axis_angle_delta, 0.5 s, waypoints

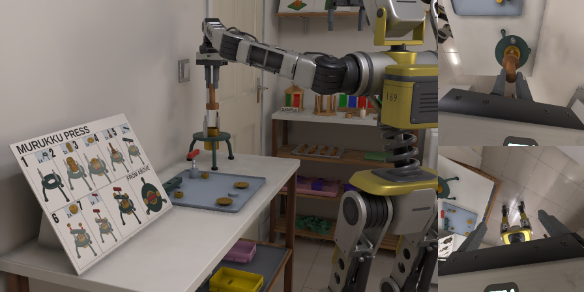R 401 -44 504, 0 0 -100, 0 -100 0, 110. L 537 417 298, 0 0 -100, 76 65 0, 21. Base. Camera -1138 888 486, 93 -28 -23, -29 -96 0

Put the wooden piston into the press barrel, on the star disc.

right position: 0.0 0.1 0.0
left position: 0.5 0.3 -9.0; rotation: 0.03 0.00 1.00 2.0; gripper: 0.0
base: 0.0 0.0 0.0
